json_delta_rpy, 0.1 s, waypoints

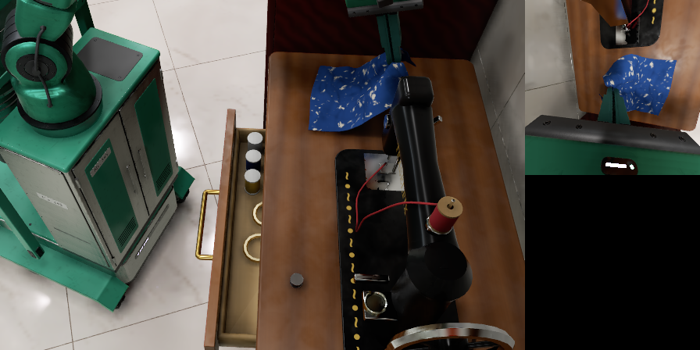R 908 195 978, 32 6 -94, -92 -19 -33, 3. Camera 968 -622 1697, -21 52 -83, 92 40 2

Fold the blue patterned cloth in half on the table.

{"arm": {"position": {"x": -3.6, "y": -0.8, "z": -12.5}, "rotation": {"roll": 1.5, "pitch": -6.7, "yaw": -0.1}, "grip": 0.03}}
